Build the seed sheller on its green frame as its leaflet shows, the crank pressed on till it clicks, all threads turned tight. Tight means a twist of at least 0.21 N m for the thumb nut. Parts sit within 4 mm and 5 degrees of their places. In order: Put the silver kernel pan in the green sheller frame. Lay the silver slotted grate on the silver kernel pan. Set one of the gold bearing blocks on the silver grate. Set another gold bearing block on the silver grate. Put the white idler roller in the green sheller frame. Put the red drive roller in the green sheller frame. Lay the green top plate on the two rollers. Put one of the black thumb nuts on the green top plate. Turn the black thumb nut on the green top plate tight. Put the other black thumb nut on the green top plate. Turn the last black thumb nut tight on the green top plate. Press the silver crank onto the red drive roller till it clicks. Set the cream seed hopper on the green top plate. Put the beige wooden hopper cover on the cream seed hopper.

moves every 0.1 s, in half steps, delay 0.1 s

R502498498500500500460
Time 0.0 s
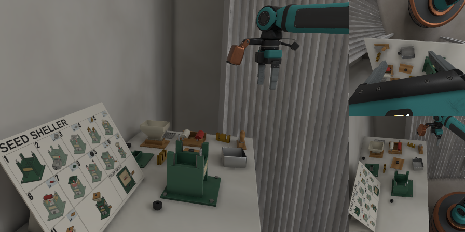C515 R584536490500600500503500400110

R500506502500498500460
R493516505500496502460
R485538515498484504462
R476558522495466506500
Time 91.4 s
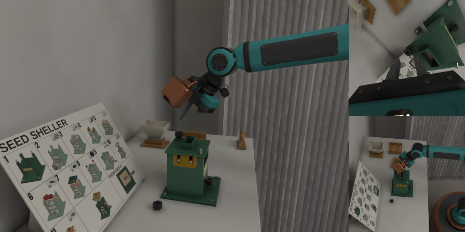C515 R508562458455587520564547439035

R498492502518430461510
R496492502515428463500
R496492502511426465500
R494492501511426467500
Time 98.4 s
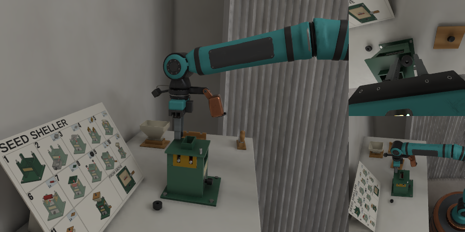C515 R504574459500600500521500598036

R502496498500486500500
R502496498500446500500
R502498498500404500500
R502498498500372502500
R502498500500362502500
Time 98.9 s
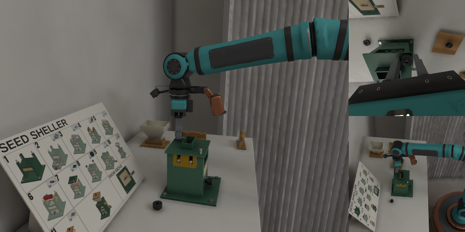C515 R504574459500600500498500600036

R502496500502358502500
R502496500502358500500
R502496498502358500500
R500498498502358500500
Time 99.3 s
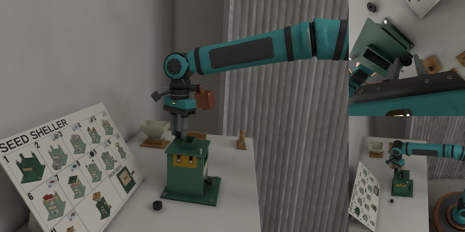C515 R504574460500600499428500569036

R500498498500358500500
R500498498500358502500
R502498498500358502500
R502498498500360502500
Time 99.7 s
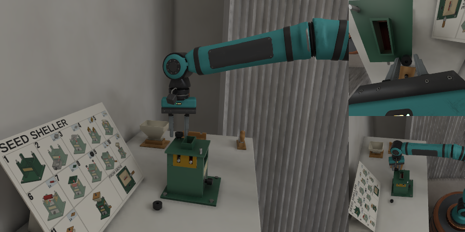C515 R504574460500600500400500495036

R502496498502360502500
R500496498502358500500
R500496498502358500500
R502498498500358500500
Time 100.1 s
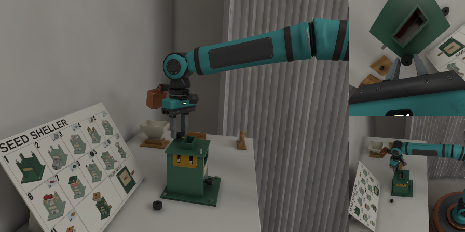C515 R504574460500600500434500425036

R502498498500358500500
R502498498500358502500
R502496498500358502500
R502496498500360500500
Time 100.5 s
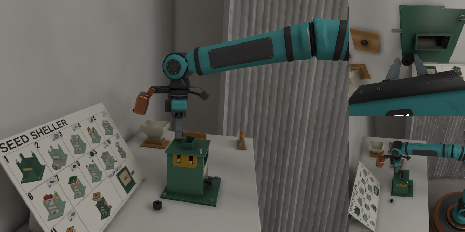C515 R503574459500600501509501400036

R502498498500360500500
R502498498500358500500
R502498498500358500500
R502496498500358498500
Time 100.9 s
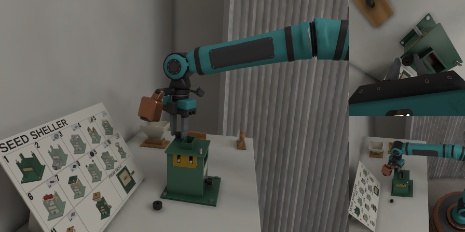C515 R503574459499600500578501437036

R502496496500358498500
R502498496500358498500
R502498498500358500500
R502498498500360500500
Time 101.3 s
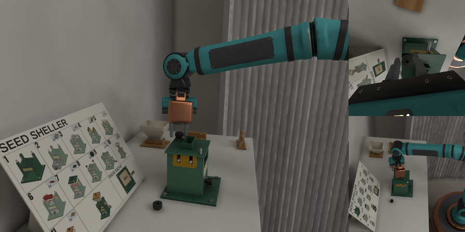C515 R504574459500600500599500513036

R502496498500388500500
R502496498500430500500
hold
R502498498
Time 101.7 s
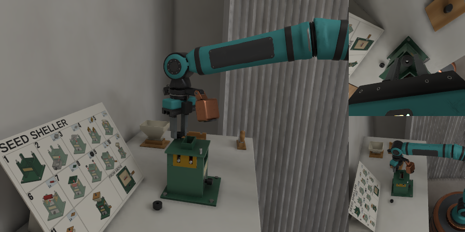C515 R504574459499600499570501572036

hold
hold
hold
R502498498502500500464
hold
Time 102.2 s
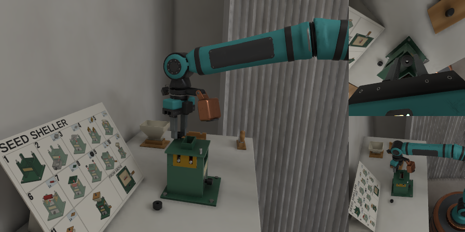C515 R504574459500600499567501574036

hold
R502496498500500500500
hold
R500496498500528500500
R500498498500572500500
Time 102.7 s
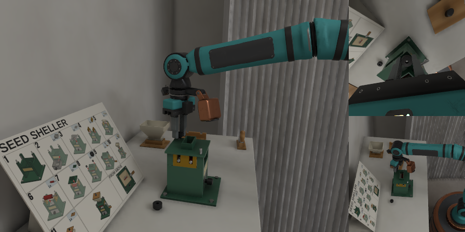C515 R504574459500600500567500574027

R500498498500612500500
R500498498500634500500
R500498498500640500500
R500498500500642500500
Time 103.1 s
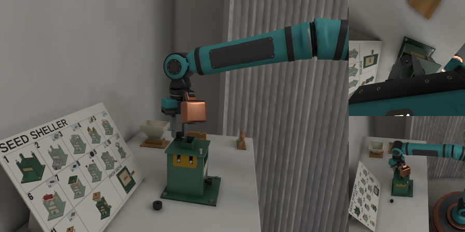C515 R504574459500600500597500524027

R500498500500642502500
R500498500500644502500
R500498500502644502500
R500498500502644502500
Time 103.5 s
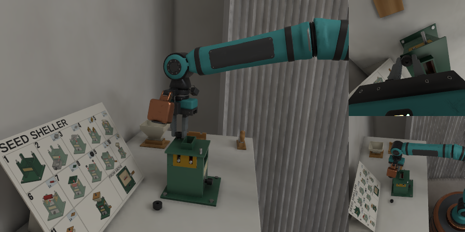C515 R504574459500600500585500447027

R500498500502642502500
R500498502502642502500
R500498502502642502500
R500498502502642502500
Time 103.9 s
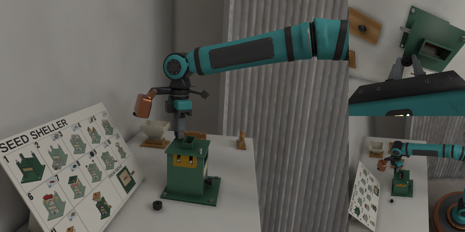C515 R504574459500600500520500402027

R502498502502644500500
R502498502502644500500
R502498502502644500500
R502498502502642500500
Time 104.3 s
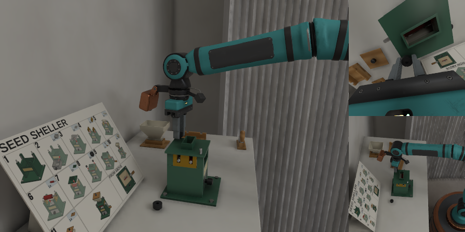C515 R504575459500600500443500418027

R502498500502642500500
R502498500502642500500
R502498500502644500500
R504498500502644498500
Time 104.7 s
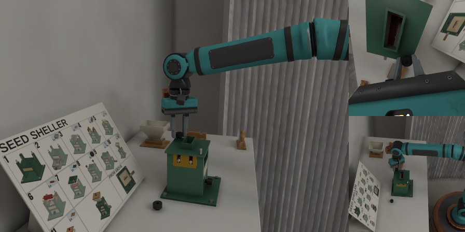C515 R504575459500600500401500484027

R504498500502644498500
R504498500502642500500
R504498500500642500500
R502498498500642500500
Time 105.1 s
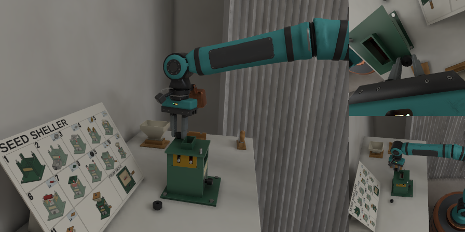C515 R504575459500600500420500560027

R502498498500642500500
R502498498500642500500
R502498498500636500500
R502498498500598500500
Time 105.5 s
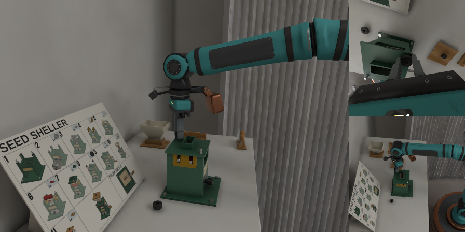C515 R504575459500600500488500599027

R502498498500554500500
hold
hold
hold
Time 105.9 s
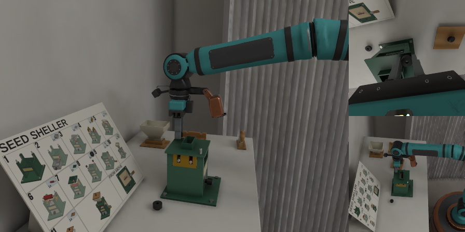C515 R504575459500600500521500598027

hold
R502498498500500500510
R502498498500500500509
hold
R502496498
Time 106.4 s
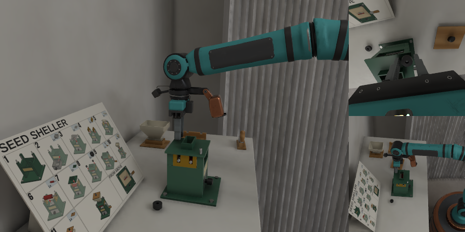C515 R504575459500600500521500598036

R502496498500476500500
R502496498500434500500
R502498498500392500500
R502498498500368500500
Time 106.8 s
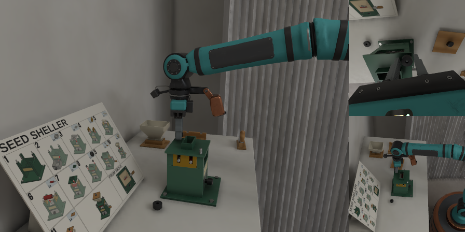C515 R504575459500600499502501600036

R502498498500360500500
R502496498500358500500
R502496498500358502500
R502496500500358502500
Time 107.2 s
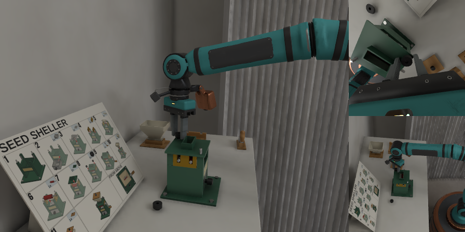C515 R504575459501600499431501572036

R502498500500358502500
R502498500502358500500
R502498498502358500500
R502498498502360502500
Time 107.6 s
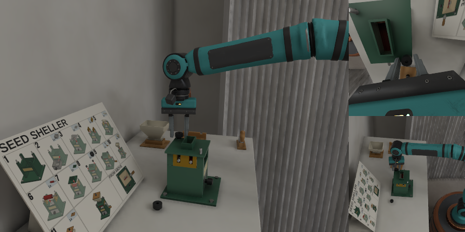C515 R504575460501600499400501500036

R502496498500360502500
R502496498500360502500
R502496498500358500500
R502498498500358500500
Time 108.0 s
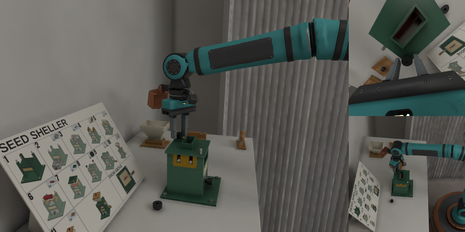C515 R504575460500600500430500428036

R502498498500358500500
R500498498498358500500
R500498498498358500500
R500498498498358500500
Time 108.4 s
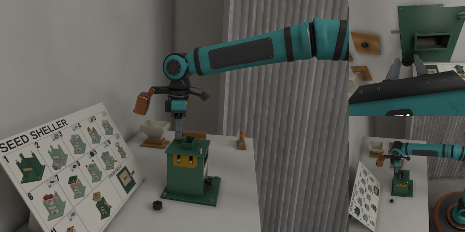C515 R504575459501600500504500400036

R502498498500358502500
R502496498500358502500
R502496498500358500500
R502496498500360500500
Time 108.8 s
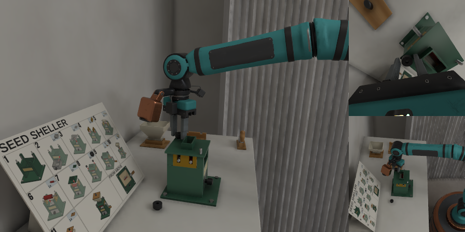C515 R504575459500600500575501434036

R502498498500360500500
R502498498498360500500
R502496498500358498500
R502496498500358498500
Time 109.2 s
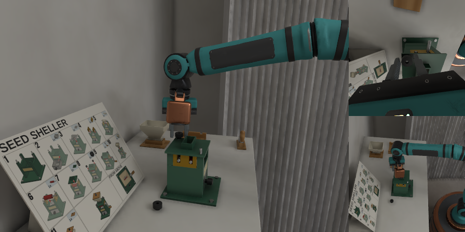C515 R504575459499600500600501508036

R502496496500362500500
R502498496500398500500
hold
hold
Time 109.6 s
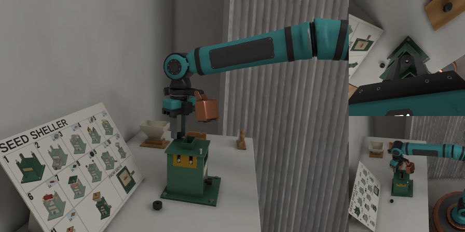C515 R504575459500600499570501571036

hold
R502496498500500500500
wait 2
R502498498500500500464
hold
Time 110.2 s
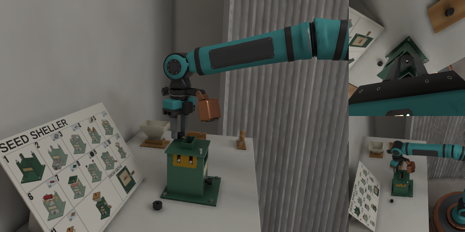C515 R504575459500600500567500574035

hold
R500498498
R500498498500520500500
R500498498500562500500
R500498498500604500500
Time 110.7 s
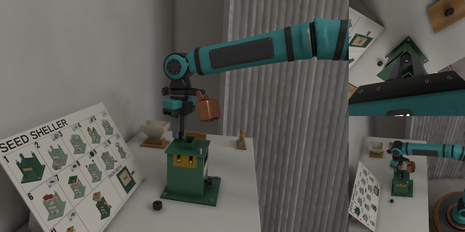C515 R504575459500600500568500573025

R500498498500630500500
R500498498500640502500
R498498500500642500500
R498498500500642500500
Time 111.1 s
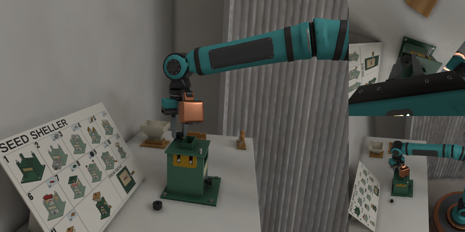C515 R504575459500600500598500518025

R498498500502642500500
R498498500502642500500
R498498500502642502500
R500498502502642502500
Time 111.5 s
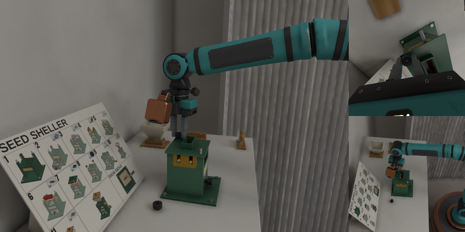C515 R504575459501600500581499441025

R500498502502642502500
R500498502502642502500
R500498502502642502500
R500498502502642500500
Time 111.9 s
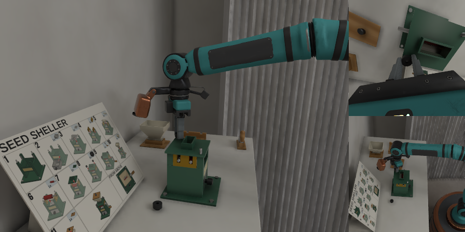C515 R504575459501600499514499401025

R500498502502642500500
R502498502502642500500
R502498502502642500500
R502498502502642498500
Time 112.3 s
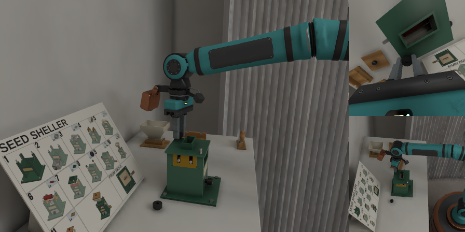C515 R504575459500600499438499421025

R502498502502642498500
R502498500502642498500
R502498500502642498500
R504498500500642498500
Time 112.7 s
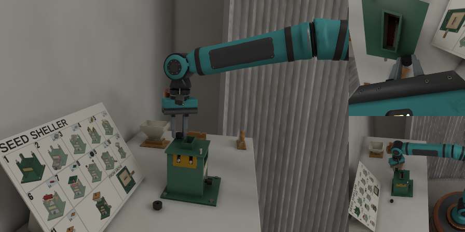C515 R504575459499600499400499490025

R504498500500642498500
R504498500500642498500
R502498498500642498500
R502498498498642498500
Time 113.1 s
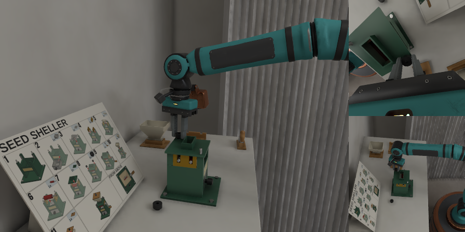C515 R504575459499600500424499565025

R502498498498642498500
R502498498498638498500
R502498498498606500500
hold
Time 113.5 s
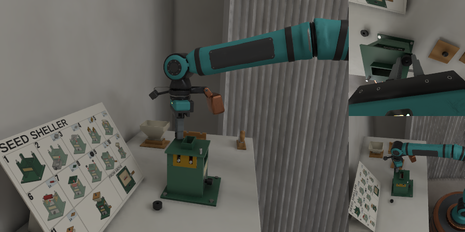C515 R504575459500600500494500600025

R502498498498524500500
hold
hold
hold
